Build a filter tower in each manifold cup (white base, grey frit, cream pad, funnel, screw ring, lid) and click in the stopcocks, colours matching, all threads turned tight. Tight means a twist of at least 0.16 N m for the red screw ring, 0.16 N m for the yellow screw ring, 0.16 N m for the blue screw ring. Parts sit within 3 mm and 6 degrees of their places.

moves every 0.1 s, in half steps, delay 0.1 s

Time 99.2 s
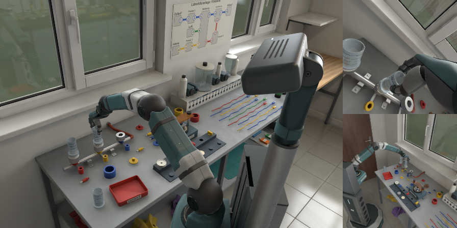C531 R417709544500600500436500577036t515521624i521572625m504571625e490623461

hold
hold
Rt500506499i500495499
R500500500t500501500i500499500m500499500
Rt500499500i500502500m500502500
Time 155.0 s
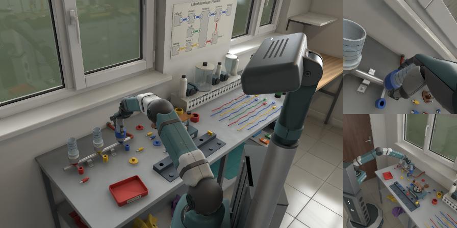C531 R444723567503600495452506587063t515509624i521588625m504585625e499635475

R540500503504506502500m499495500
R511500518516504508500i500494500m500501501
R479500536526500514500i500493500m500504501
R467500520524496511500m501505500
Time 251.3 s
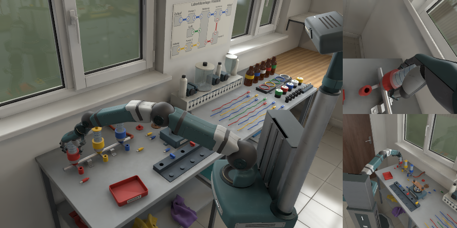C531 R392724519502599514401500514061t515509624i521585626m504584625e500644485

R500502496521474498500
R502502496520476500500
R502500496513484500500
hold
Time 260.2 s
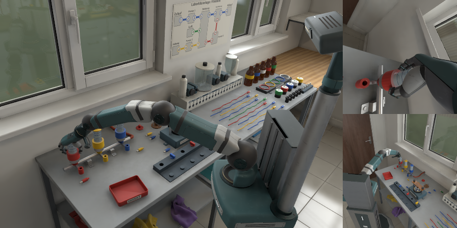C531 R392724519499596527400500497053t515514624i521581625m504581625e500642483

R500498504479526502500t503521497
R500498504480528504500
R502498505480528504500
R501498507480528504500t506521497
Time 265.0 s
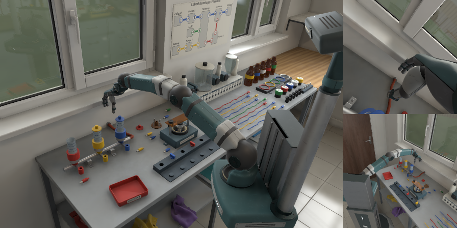C531 R428701587493600495434499575067t515506625i521588625m504588625e518637511

R568566562505504494500
R568572558504504495500
R571572555503504495500
R573572551503506495500
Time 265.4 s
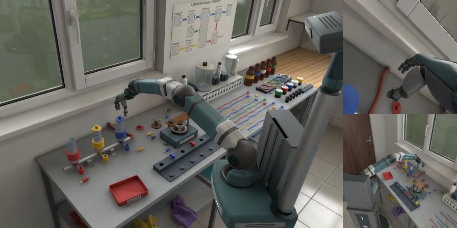C531 R442714600497600498436499577067t515506625i521588625m504588625e522640517

R576574550502506496500
R575572548502508496500
R572568544501508498500
R557560533501508498500
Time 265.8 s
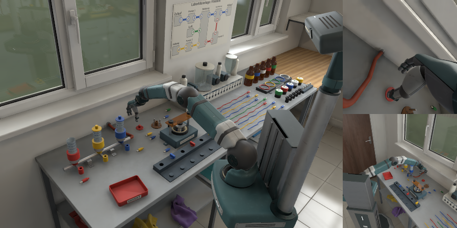C531 R457729610500600499440500580067t515506625i521588625m504588625e527645523

R541548521
R519532511502502501500
R506516505
R502506501
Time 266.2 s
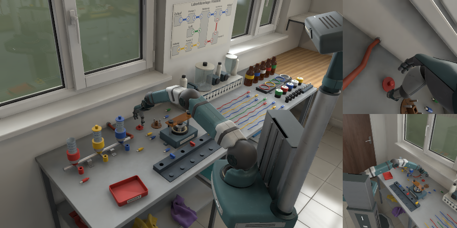C531 R464738614500600500443500582067t515506625i521588625m504588625e530649526

hold
hold
R500510500t500502500i500498500m500498500
R501522498t500511500i500488500m500488500
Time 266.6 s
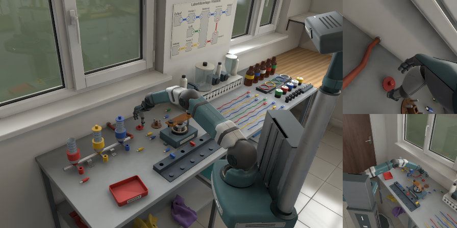C531 R464739614500600501443499582066t515506625i521587625m504588625e530649526

R501534498t500511500m500488500
R500534500t500511500i500489500m500489500
R500526500t500503500
R500512500500500500500t500503500m500497500
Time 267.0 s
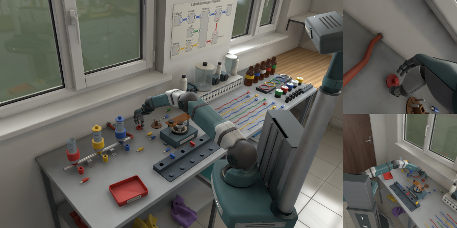C531 R464745614500600500443500582041t515518625i521574626m504574625e529653527

Rt500499500
Rt500506499i500496499m500497499
R500500500t500503500i500499500m500499500
Rt500507499i500496500m500498500
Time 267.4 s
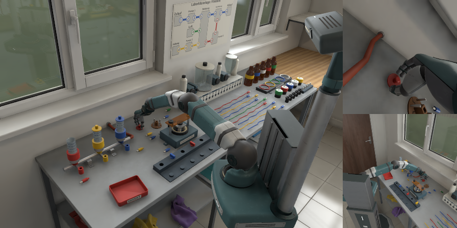C531 R464746614500600500443500582035t515521624i521571625m504571625e529654527

Rt500504500i500496500m500496500
R500500500t500504500i500495500m500495500
R500502500t500503500i500495500m500495500
Rt499503500i500496500m500496500
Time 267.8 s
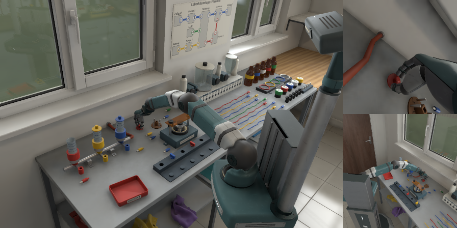C531 R464746614500600500443500582026t516526624i521566625m504567625e529654527

Rt499504500i500495500m500495500
Ri500495500m500495500
Rt500504500i500495500m500495500
Rt500504500i500495500m500495500
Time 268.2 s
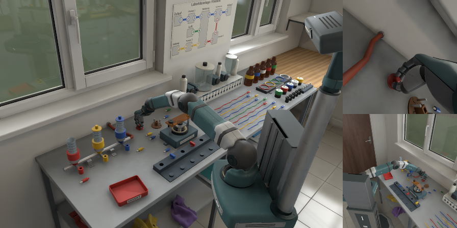C531 R464746614500600500443500582016t515530624i521560625m504561625e529654527

Rt500504500m500496500
Rt500501500i500499500m500501500
Rt501505498i500496498m500500499
Rt501509497i500494497m500499498
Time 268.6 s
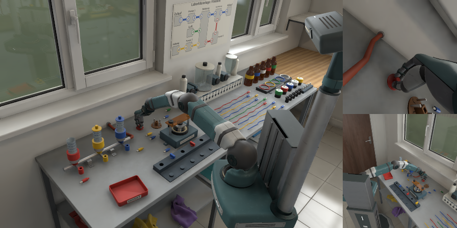C531 R464746614500600500443500582012t515532625i521558626m504558625e529654527

R500496500m500498499
R500478500i500494498m500498500
R500454500
R498428499
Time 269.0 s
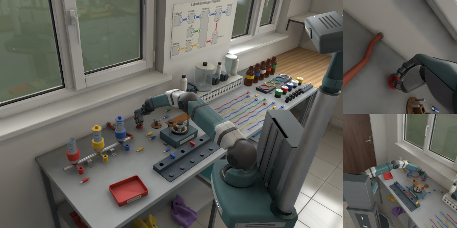C531 R464744614500600500443500582009t515533624i522557625m504558625e529653527

R492416494i499494498m500498499
R469424481498494499500
R444440468498490499500
R423452456500488500500t502508498i499493498m500498499
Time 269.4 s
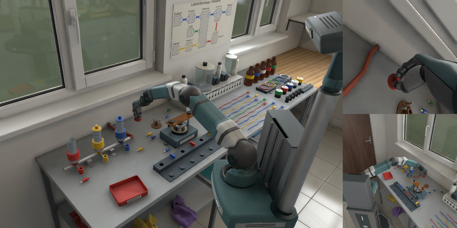C531 R460728611500600500441500580009t515533624i521557625m504557625e529644524

R416454448500486500500t502509498
R413456440500484500500
R415456436500484500500m500497499
R417456433500484500500t502510497i500492497
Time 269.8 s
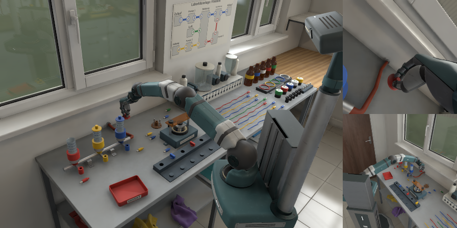C531 R443719600500600500433500574009t515534624i521557625m504557624e523643519

R420454430500484500500
R422454426500486500500
R423454423499486502500
R429456421500486500500t502511497
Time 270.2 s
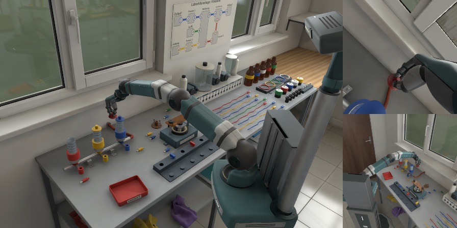C531 R427709586500600500425500566008t515534624i522557625m504557625e517642513

R432454418500484500500i499492497
R436454415500484500500
R437456412500484500500
R441458409500486500500
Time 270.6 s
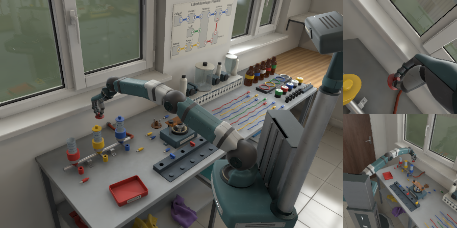C531 R413700569500600500418500557008t515534624i521557625m504557625e512641505

R447460405500486500500
R450470402500484500500
R453484397500484500500
R455492393500484500500
